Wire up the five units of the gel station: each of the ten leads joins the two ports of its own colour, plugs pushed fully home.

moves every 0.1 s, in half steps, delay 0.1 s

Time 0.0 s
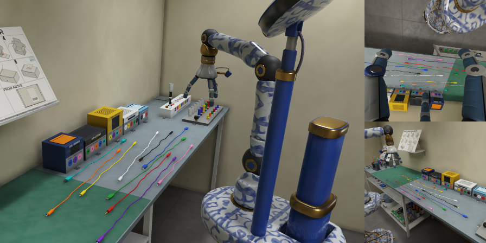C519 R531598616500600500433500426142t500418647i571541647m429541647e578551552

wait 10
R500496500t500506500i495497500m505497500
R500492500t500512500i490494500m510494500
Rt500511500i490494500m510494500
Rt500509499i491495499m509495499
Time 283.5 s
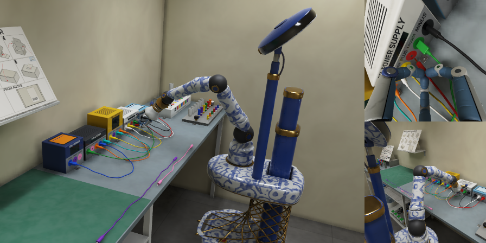C519 R451681742439577517574564479004t500490631i509504633m491504633e553599692

hold
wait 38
R498500500501502508500
R498502500504502515500
R498500502504502517500
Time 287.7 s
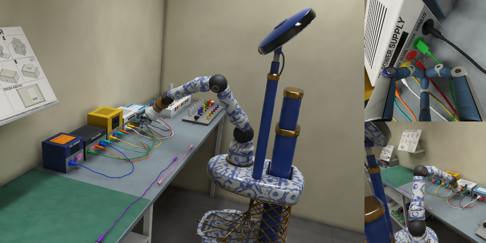C519 R451681742437576518573565479004t500490631i509504633m491504633e553598693

R498500500504502515500
R500500500505502511500
R500500502503502506500
R496500502
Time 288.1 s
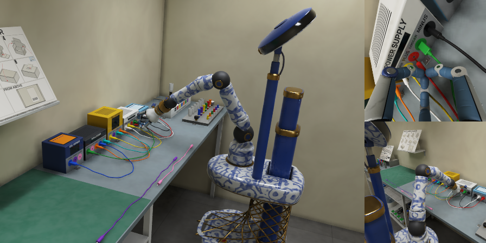C519 R450681742430568521566573480004t500490631i509504633m491504633e557595700

R494500501500500502500
R492500503
R491498505
hold
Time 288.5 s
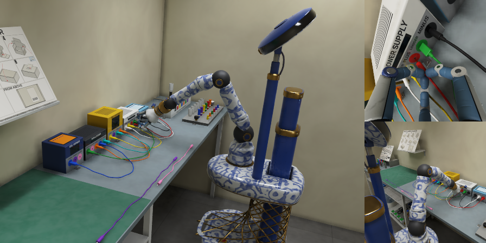C519 R449681743429567523564575480004t500490631i509504633m491504633e557595702

Ri496499498
Rm504499498
hold
hold
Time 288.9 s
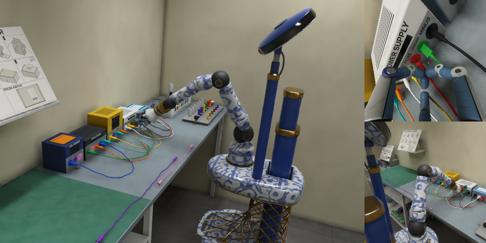C519 R448681743429567522564575480004t500490631i509504633m491504633e556595702

hold
hold
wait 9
R494500503
R489500505
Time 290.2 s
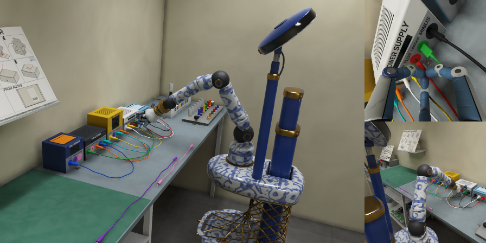C519 R448681743429567522564575480004t500490631i509504633m491504633e556595702

R489500505
R487498505
R483498504m505498497
R483500506i496497497
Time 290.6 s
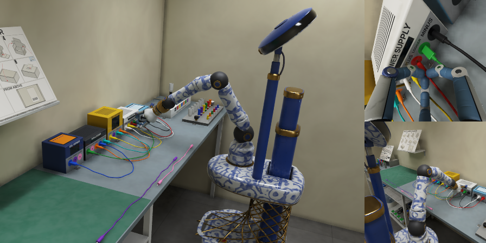C519 R446681744429567522564575480005t500490631i509506633m490505633e554596701

Rt500501500
Ri495496497m506497496
Rm506497497
hold
R492500503t500502498i493495495m508496494
R487500505t500509494i484490487m517491486
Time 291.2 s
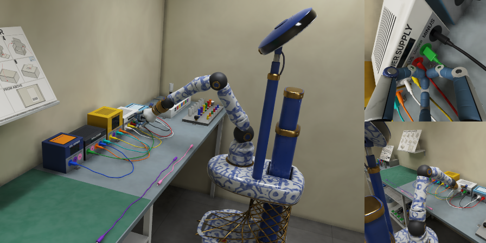C519 R446681744429567522564574480004t500491631i509506633m490505633e553597700

R483500506t500515487i476485475m525486474
R481500508t500516486i473483469m529484468
R477500509t500514488i472483470
R475500511m529484469
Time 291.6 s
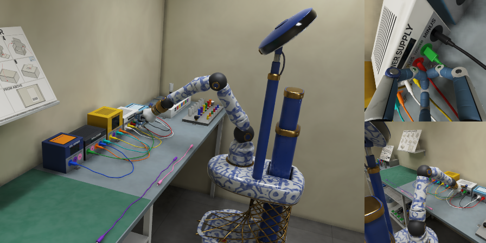C519 R445681744429567522564574480001t500496627i509506632m490505632e552598699

R475500511
hold
hold
hold
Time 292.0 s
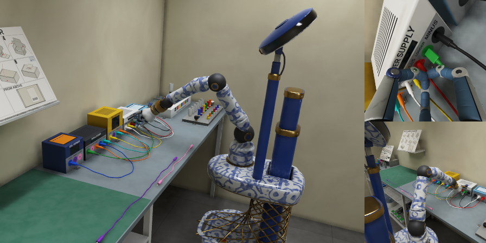C519 R444681744429567522564574480001t500498627i509507632m490506633e551599699

hold
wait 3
R489500505t500510491i474483474m527484473
R500500500t500509492i476484476m526485475
R502500500t500505496i481487483m520489482
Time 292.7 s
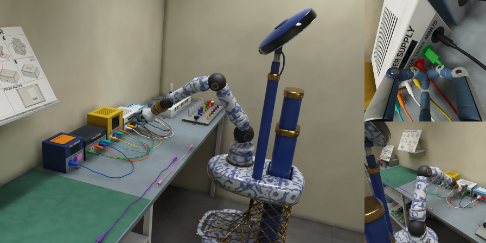C519 R444681744429567522564574480000t500497628i508506632m490505633e552598699

Rt500497501i493495494m508496493
Rt500491504i503501499m499503499
R498498502t500491504i504502500m497504499
Ri505503500
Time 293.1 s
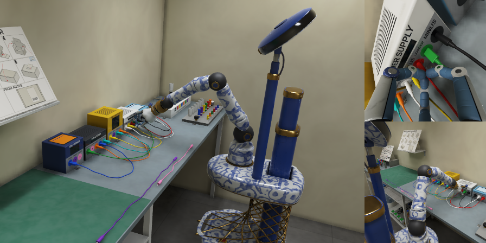C519 R444681744429567522564575480004t500491630i509506632m490504632e552598700

R500500500i505502501m497504500
Ri505502502
Rt500498500i506502502m496504501
R504500498
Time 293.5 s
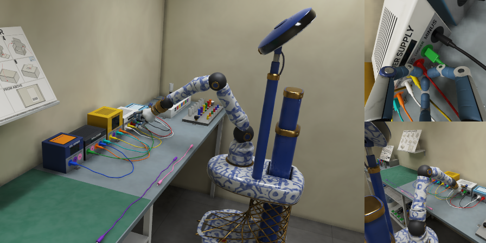C519 R444681744429567523564575480011t500486633i511507631m488507631e552598700

R506500499t500497500i507503502m495504502
R508498499i507504502m495503502
R510496497t500497500i508506502m494504502
R513478495t500497500i508506502m493504501
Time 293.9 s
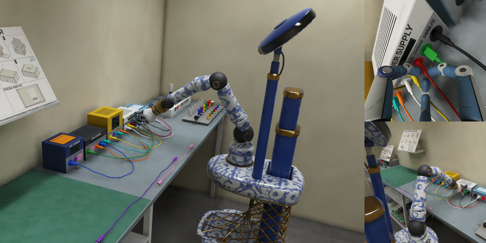C519 R446681744429566522564575480018t500483633i515507632m485510632e553597700

R517460494i507505502m494503501
R529454491
R538458488i498499500m502498500
R544462485i496497499
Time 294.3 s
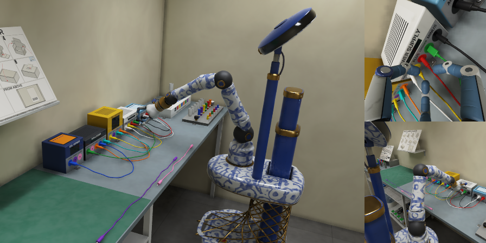C519 R451673742429566522563575480030t500480633i522513634m479513633e559594697

R542468485i496497499m503498499
R531478490
R519486492
R511494495m501499500
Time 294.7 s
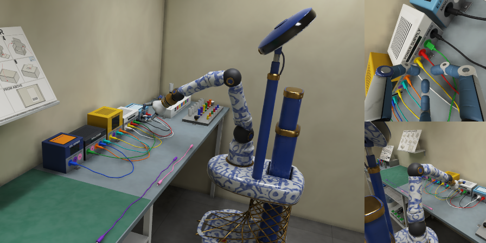C519 R459666739429566522563575480025t500480633i518510633m482511633e570590694

R506496499
hold
hold
Ri499500500
hold
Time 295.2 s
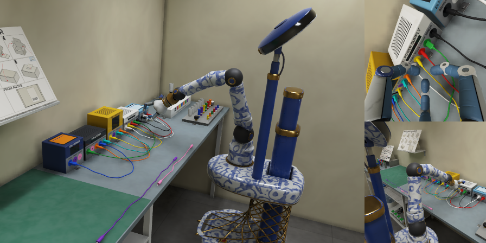C519 R460666739429567522564575480024t500480633i518510633m483510633e572589694

hold
B500504500
B500511500
B500519500
B500527500
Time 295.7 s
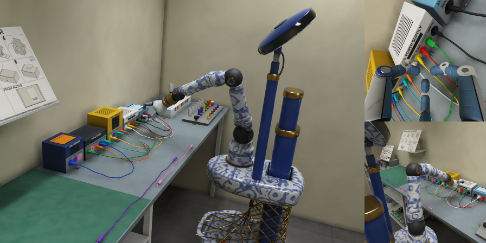C519 R459666736429567522564575480023t500480633i517510633m483510633e571589692

B500533499
B500539499
B500544499
B500548499
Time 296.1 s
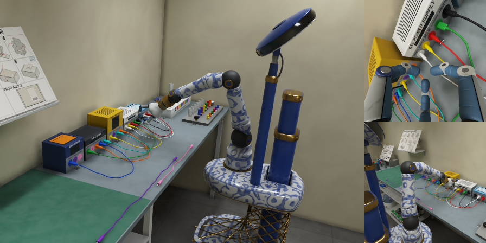C519 R454666722429566522563575480023t500480633i517510633m483510633e566589678

B500550499
B500551500
B500552500
B500551499
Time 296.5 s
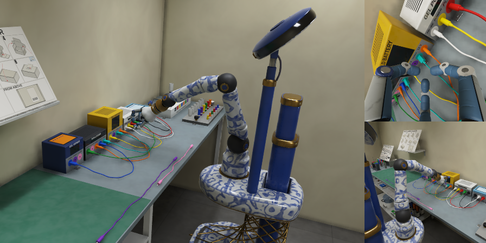C519 R446666701429567523563575480023t500480633i517510633m483510633e559590658

B500549499
B500546499
B500542499
R500500500 B500536500
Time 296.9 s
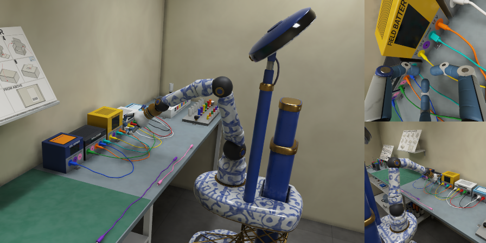C519 R439666681429567523563575480023t500480633i517510633m483510633e551590637

B500529500
B500523500
B500516500
B500508500
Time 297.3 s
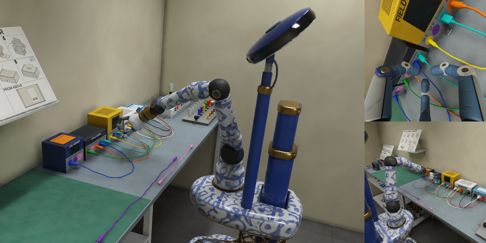C519 R435666670429566523563575480023t500480633i517510633m483510633e546590624

hold
hold
hold
R502502498500500498500
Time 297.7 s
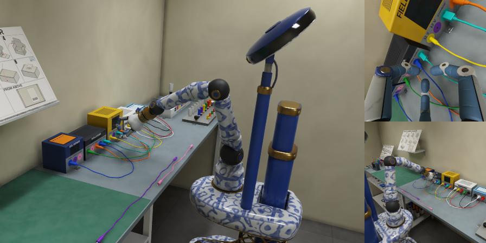C519 R434666668429567523563575480023t500480633i517510633m483510633e546590622

R515510496503498492500
R531518492508498485500
R552524488511496475500
R569526482512494467500
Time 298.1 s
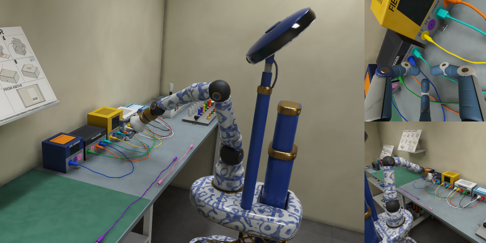C519 R440669667434571525570570484023t500480633i517510633m483510633e546590619

R583516480515494461500
R591506479515494457500
R593500477515492456500
R595500477513492455500
